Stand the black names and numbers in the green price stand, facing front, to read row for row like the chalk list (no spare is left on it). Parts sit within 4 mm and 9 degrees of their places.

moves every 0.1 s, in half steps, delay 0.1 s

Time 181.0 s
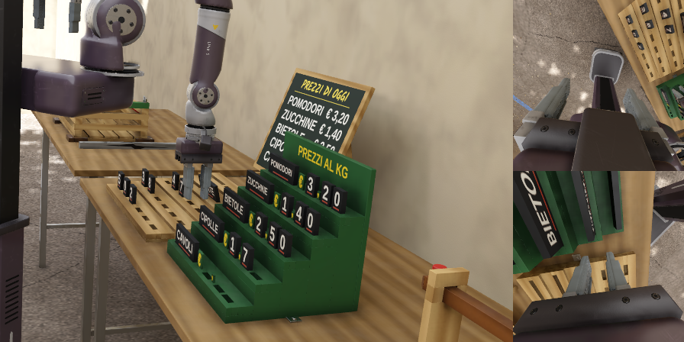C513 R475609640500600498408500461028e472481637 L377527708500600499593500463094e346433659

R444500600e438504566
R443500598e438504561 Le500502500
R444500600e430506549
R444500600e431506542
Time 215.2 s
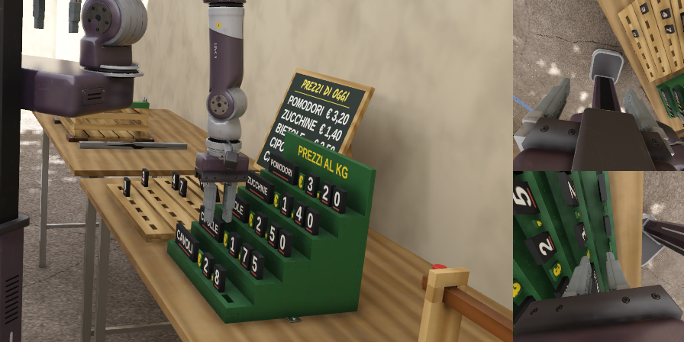C513 R491606593500600500408500461028e477480597 L376527708500600499593500463094e346433659

R470500613e478502587
R465500612e485500584
R464502609e496498583
R458502607e507496593 Le501500502
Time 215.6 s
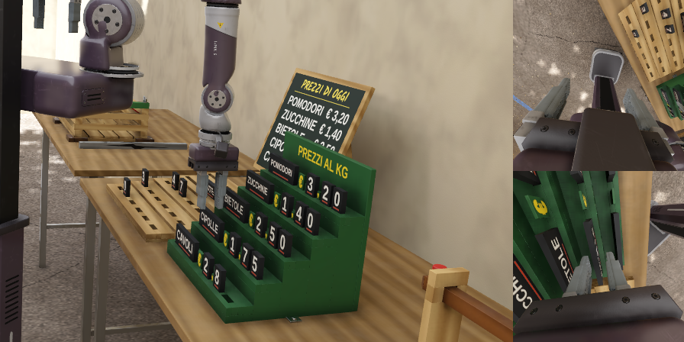C513 R485606617500600500408500461028e475480615 L376527708500600500593500463094e346434658

R459500604e491498596
R456498606e468498598 Le499504498
R447498601
R443500598
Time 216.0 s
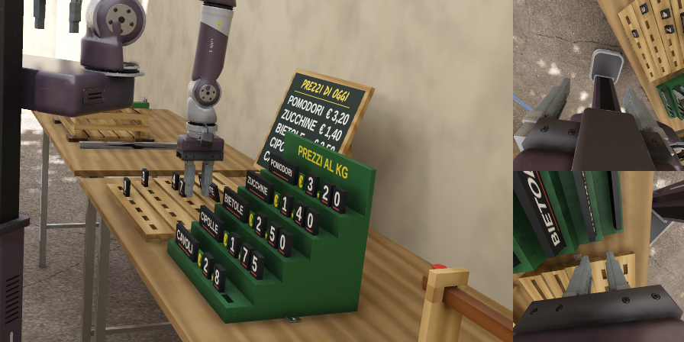C513 R475607640500600499408500461028e474479637 L377527708500600499593500463094e346433659

R441498597
R440500595e441500579
R440500595e444502580 Le500500500
R439500593e443500578 Le499502498
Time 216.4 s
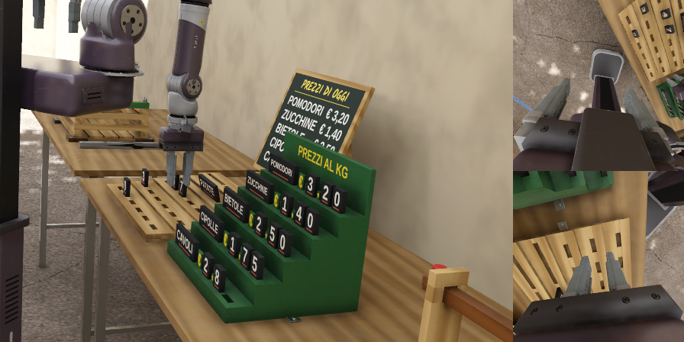C513 R463607661501600499408500461028e462479656 L376527709500600499593500463094e346433659

R436498592e440502571 Le499502498
R435498595
R435498595e433508531 Le501500502
R436498597503500501500e433508517
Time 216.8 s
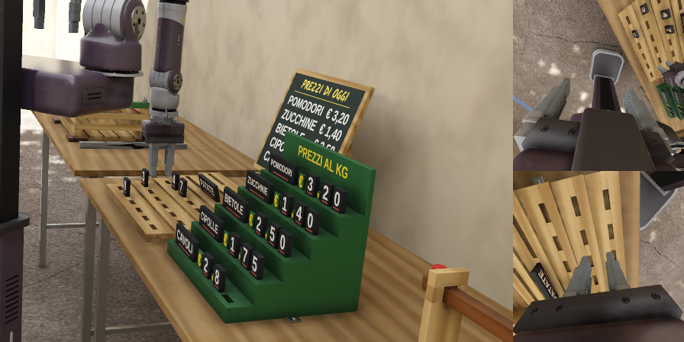C513 R449608681500600499408500461028e449480674 L376527709500600499593500463094e346433658

R436496597e438514517 Le500500500
R433502594
R435508593
R437522590
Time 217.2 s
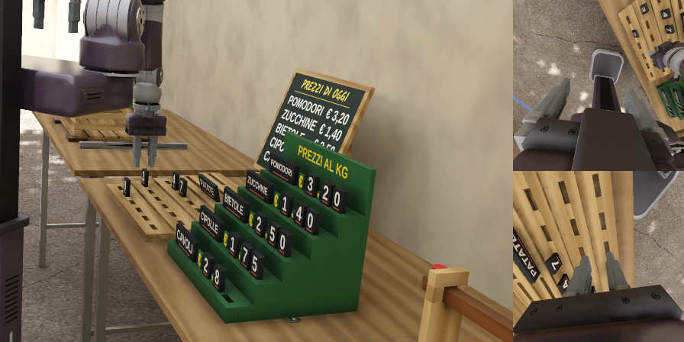C513 R436608702501600499408501461028e436483679 L376527709500600499593500463094e346433659

R440536586
R454558567
R470576540
R486570517
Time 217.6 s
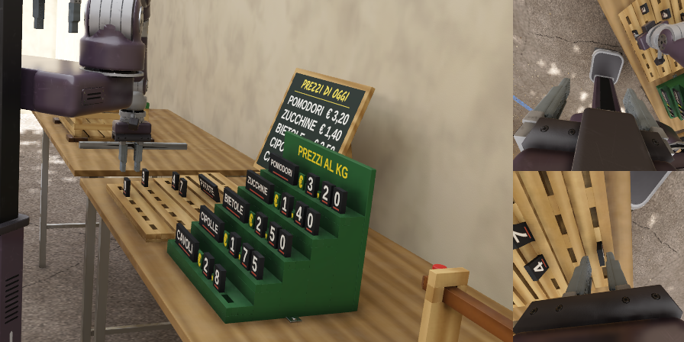C513 R426619718501600499408501461028e427495687 L376527709500600499593500463094e346433659

R494550507
R498526501
hold
hold
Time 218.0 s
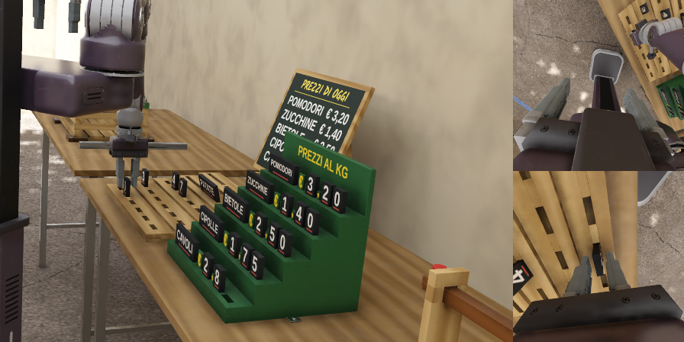C513 R424628720501600500408500461028e426507689 L376527709500600499593500463094e346433658

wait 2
R501500497
R502500495
R502498495
hold
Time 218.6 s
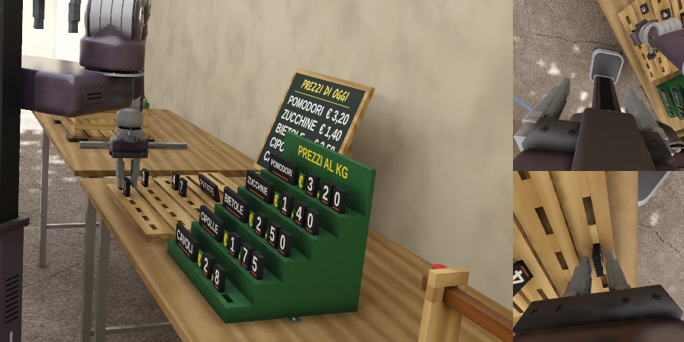C513 R425628719500600500408500462028e426507689 L376527709500600499593500463094e346433658

hold
R499498498500500500472
hold
hold
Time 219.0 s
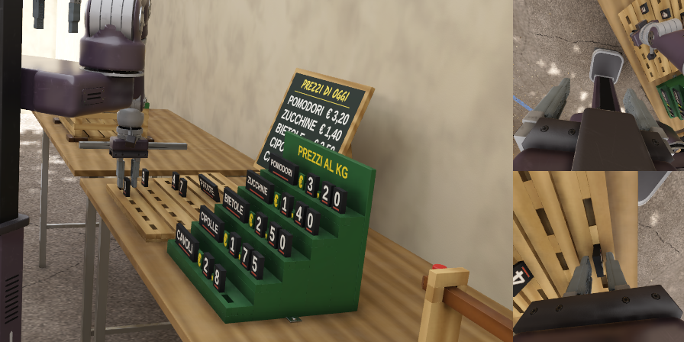C513 R425628719500600500408500462013e426507689 L376527709500600499593500463094e346433658

hold
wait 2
R501494497
R501474497
R501446497
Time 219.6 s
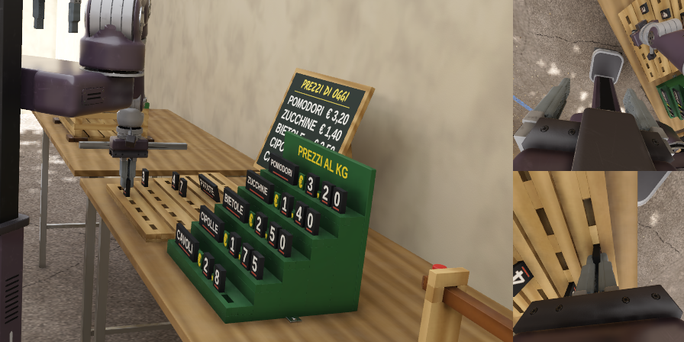C513 R425628719500600500408500462009e426506689 L376527709500600499593500463094e346433658

R504418494
R506398489
R514396474498500501500
R528404455
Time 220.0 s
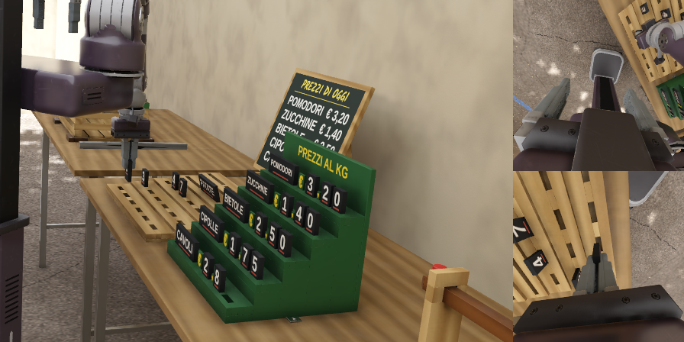C513 R425612718500600501408501462009e427491685 L376527709500600499593500463094e346433658

R543432435
R554466416
R561488407
R564496403
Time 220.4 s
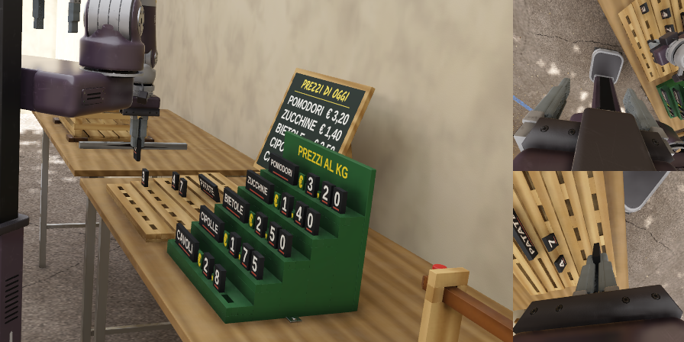C513 R433597706500600501408500461009e433475676 L376527709500600499593500463094e346433659

R564498403
R563498401
R563498401
R563498401e548492441 Le501500502
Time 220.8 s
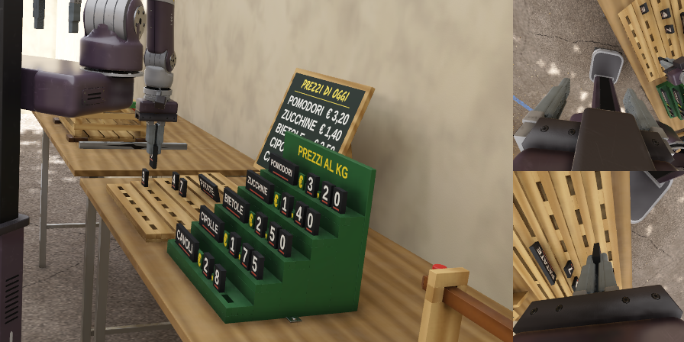C513 R447596685499600501408500462009e443470668 L376527709500600499593500463094e346433659

R563498401e543498426 Le500498500
R563498401e543496426
R562498399e547494435
R562498399e559494447
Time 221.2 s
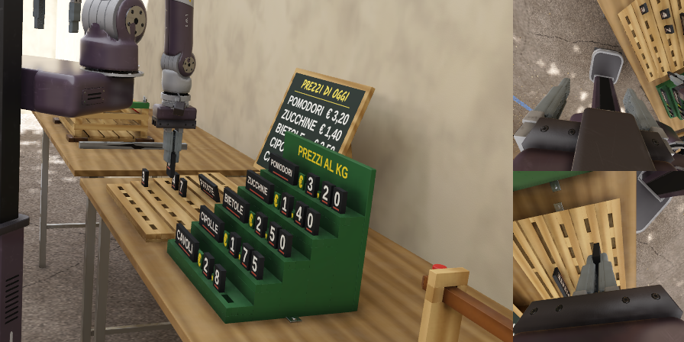C513 R460595665499600501408500461009e453469652 L376527709500600499593500463094e346434659

R562498399e570492451 Le502494504
R560500400499500498500e566494442
R555500398e544500418
R555494398e511500403
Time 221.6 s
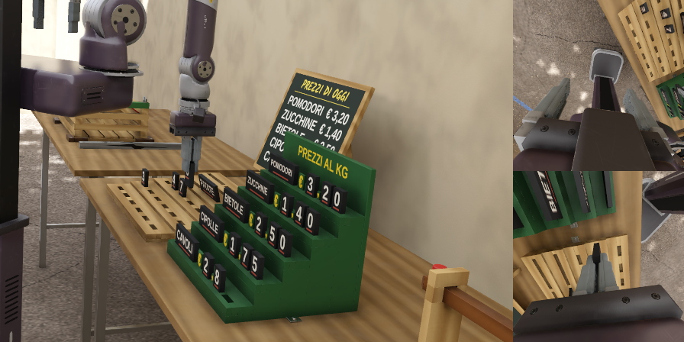C513 R473595644500600501408500461009e468468640 L376527709500600499593500463094e346433659

R553490395497500499500e501498405
R550488396e498498409
R545490396e496500414 Le500502500
R543492395e496500418
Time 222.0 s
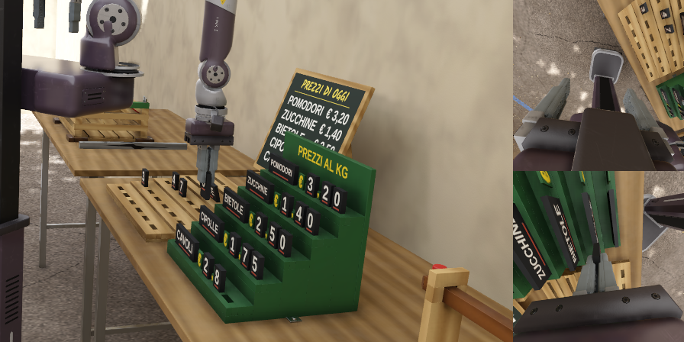C513 R483595621500600500408500461009e475468621 L376527708500600499593500463094e346433659

R538494390e499502421
R533494388e501504425
R528496388e499506430
R524496388e496512434
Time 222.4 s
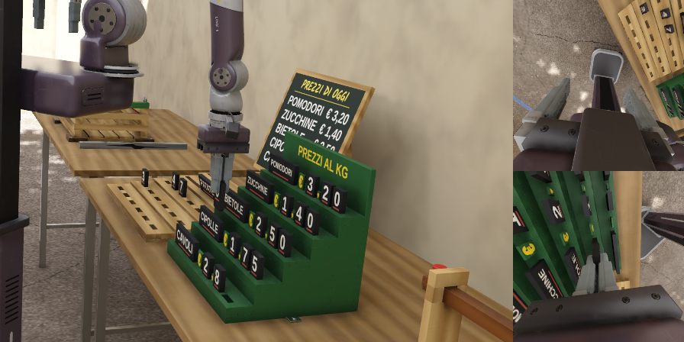C513 R492594599500600501408501461009e474468604 L376527708500600499593500463094e346434659

R521494387
R519494386
R518502389
R518512393
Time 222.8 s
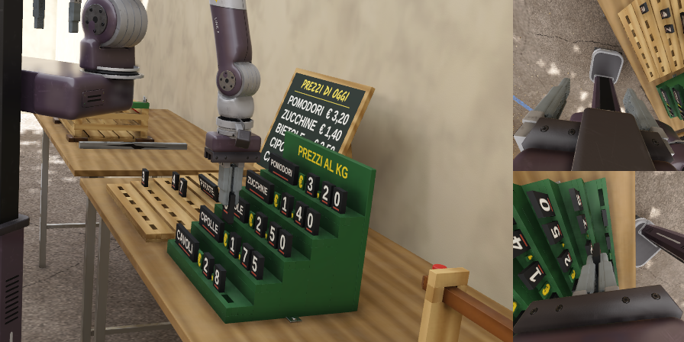C513 R496593575500600501408501461009e473471590 L376527708500600499593500463094e346434658

R512540411
R509576437
R507594462
R504598480
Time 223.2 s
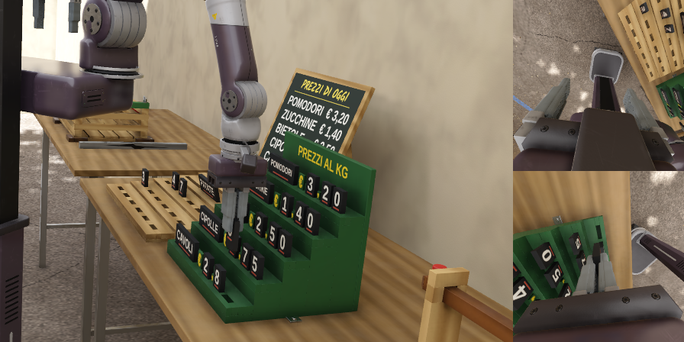C513 R499603556500600501408500461009e475482577 L376527708500600499593500463094e346434658

R500578491
R497550499
R496526502
hold
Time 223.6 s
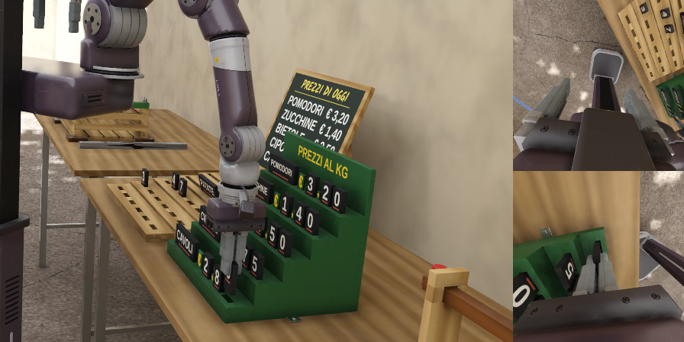C513 R500620553500600500408500461009e479497572 L377527708500600499593500463094e346434658

hold
R500498500
hold
R498500501
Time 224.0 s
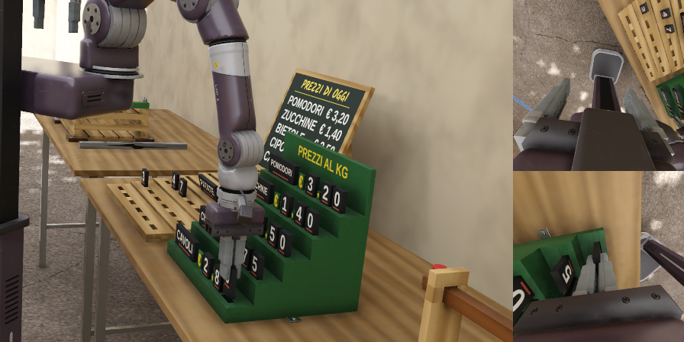C513 R500621553500600500408500461009e479498572 L376527708500600499593500463094e346434658

R497504503
R497508503
R499510503
R498510501
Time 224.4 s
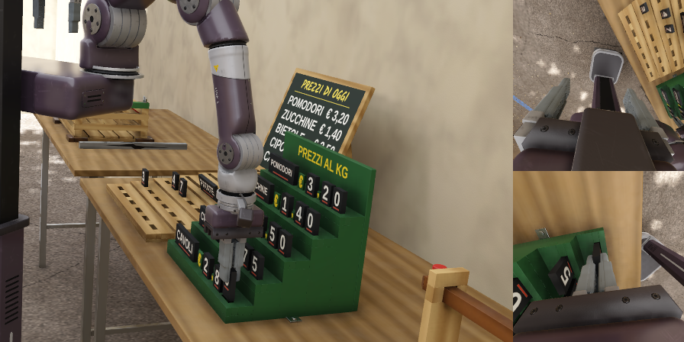C513 R500622554500600500408500461009e479499572 L376527708500600499593500463094e346434658

R498508501
R498508501
R500510500
R500510500
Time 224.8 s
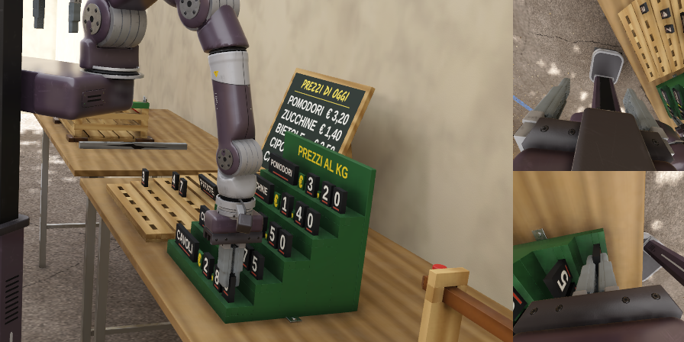C513 R499625554500600500408500461009e480502572 L376527708500600499593500463094e346434658

R500506500
hold
hold
R498498501498500501519
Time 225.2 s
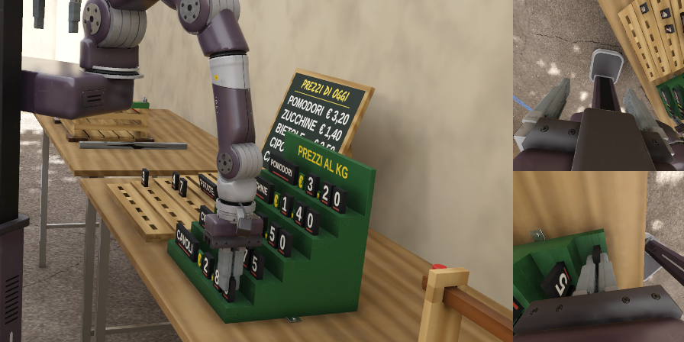C513 R500626554500600501408500461009e480503571 L376527708500600499593500463094e346434658

hold
hold
hold
hold
R498494501
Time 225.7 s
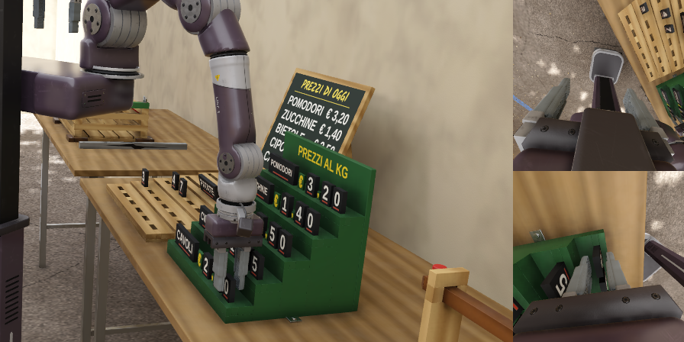C513 R500626554499600500408499461028e480503572 L376527708500600499593500463094e346434658

R498486501
R499458503
R496428502
R491404500
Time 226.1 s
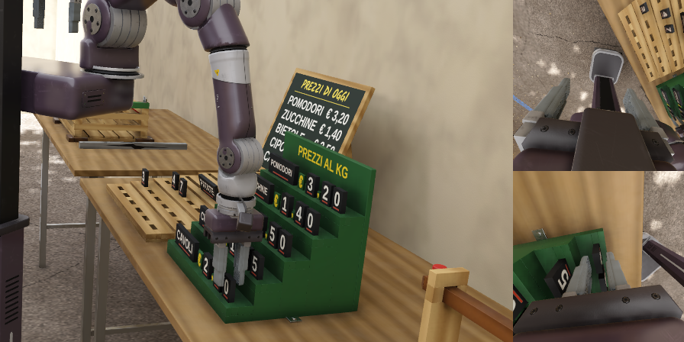C513 R500622554500600500408500461028e480499572 L377527708500600499593500463094e346434658

R485400500
R489434500e485442505
R496478500e508474488 Le502496504
R500498500e520486480 Le501502502
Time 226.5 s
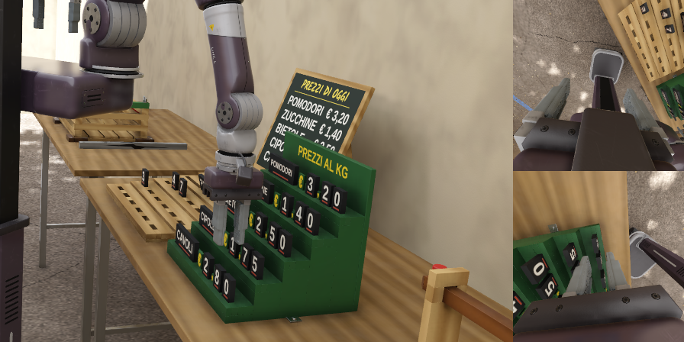C513 R498604553500600499408500461028e475483575 L376527708500600499593500463094e346433659

Re518488481 Le498504496
Re517488484 Le497500499
Re512490483
Re513492485 Le500502500
